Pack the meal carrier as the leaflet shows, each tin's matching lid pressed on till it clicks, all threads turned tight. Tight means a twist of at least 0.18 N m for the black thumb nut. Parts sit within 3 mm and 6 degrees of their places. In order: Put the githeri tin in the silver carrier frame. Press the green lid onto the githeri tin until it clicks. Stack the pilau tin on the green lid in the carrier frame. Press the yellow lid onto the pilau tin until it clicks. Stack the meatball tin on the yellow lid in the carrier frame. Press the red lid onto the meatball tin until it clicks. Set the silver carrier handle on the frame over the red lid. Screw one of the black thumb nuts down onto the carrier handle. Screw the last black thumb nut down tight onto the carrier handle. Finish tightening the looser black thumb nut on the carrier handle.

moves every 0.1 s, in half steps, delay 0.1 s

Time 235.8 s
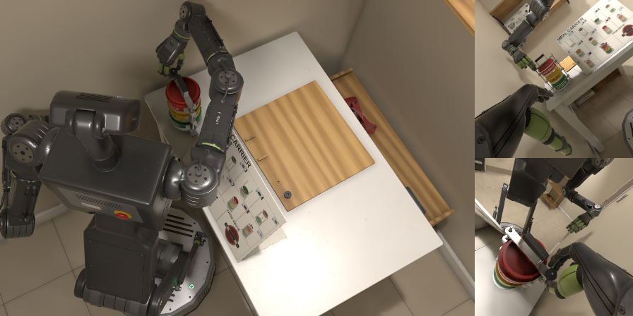C567 R461859478500600500427500432023t515528624i524566625m506566625r490540566l479539560e504805429 L385878427535593513414537466096t515512623i521394624m504394625r487393622l472396602e352860345

Ri500496500m500499500
Rt500503499i499500500m500499499
Rt501509498i499499499m500497498r500500498l500500499
R501500498t501514497i499496499m500494498r500500497l501500497
Rt501510498i500496499m500495498
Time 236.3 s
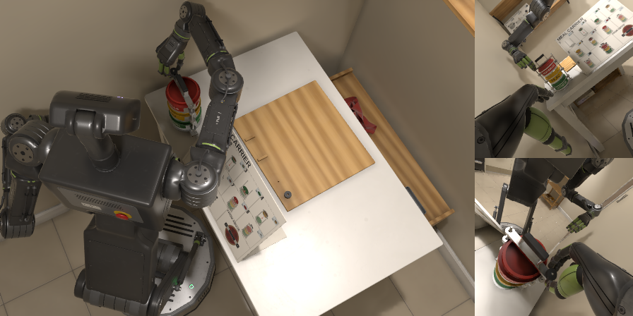C567 R461859478500600500427500432020t515529624i523564625m506564625r490540565l478539559e504805429 L385878427535593513414537466096t515512623i521394624m504394625r487393622l472396602e352860345

Rr500500497l501501497
Rt500508498r500500497l501501497
hold
Rr500500497l500500498
R501498496500502500500
R502498497500536500500t500509498r500501497l500500498e551500487
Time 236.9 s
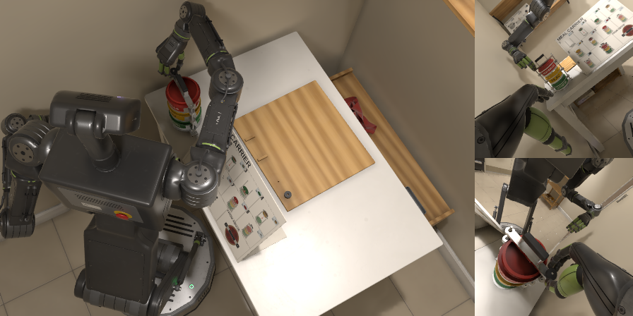C567 R461859478500600500427500432019t515529624i524563625m506564625r490540560l479540554e504805429 L385878427535593513414537466096t515512623i521394624m504394625r487393622l472396602e352860345

R501498498500580500500
R504498498500606500500t501511497l500501498
R504498498500612500500t501512497i499496499m499495499r499501499e609500447
R503498500500602503500t502513497i499495499m499493498r499501499e587480454
R502498501502590501500t503512497i499494498l500501499e560462467
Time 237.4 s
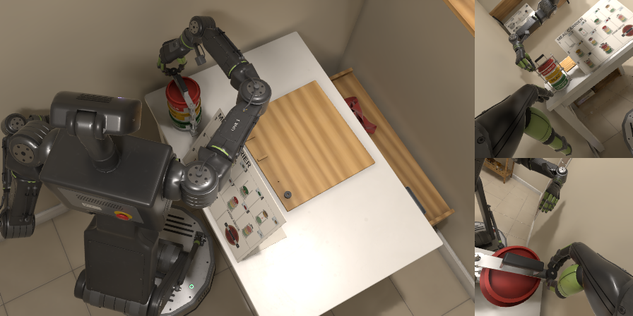C567 R461859478501600500400501495019t514530624i524563625m506565625r490541557l479541552e526805421 L385878427535593513414537467096t515512623i521394624m504394625r487393622l472396602e352860345

R500498500500576500500r500501499
R501498498500544503500t502511497
R501498498500516503500e509488494
Rt501510498i499495499m500494498r500501499
hold
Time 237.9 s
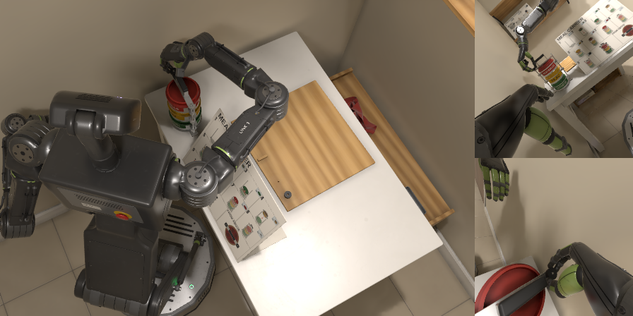C567 R461859478500600500412500547018t515530624i524563625m506564625r490542556l478542551e536798415 L385878427535593513414537466096t515512623i521394624m504394625r487393622l472396602e352860345

Rt501507498i499497499m500496498r500501500
Rt500502499i500499499m500499499r500499500
Rt500499500i500501500m500501500
Rt500497500i500503500m500503500
Rt500495500i500505500m500505500r500500501l500500501
Rt500491500i500509500m500508500r500500503l500499501
Rt500493500i500507500r500499503l500498505
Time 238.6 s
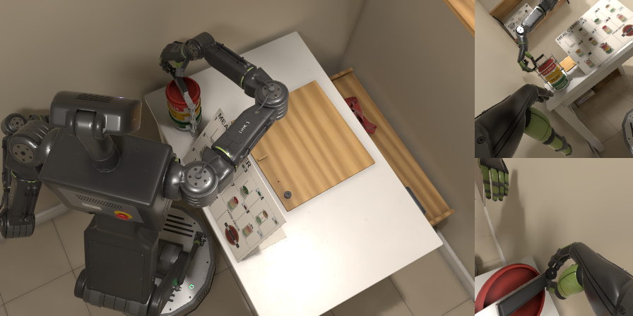C567 R461859478500600500412500547027t514526624i524567625m506568625r490542556l478541551e535798416 L385878427535593513413537467096t515512623i521394624m504394625r487393622l472396602e352860345

Rt501496500r500499506l500499503
Rl501499506
hold
Rr500500502l501499504
Rr500500502l500500502
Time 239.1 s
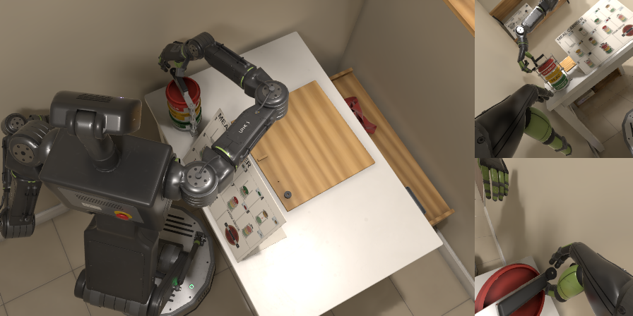C567 R461859478500600500412500547038t515520624i524573625m506573625r490541563l479539558e535798416 L385878427535593513414537466096t515512623i521394624m504394625r487393622l472396602e352860345

Rr500500502
R500492497r500500502
R500482497
R501470498
R502460497
R501450496
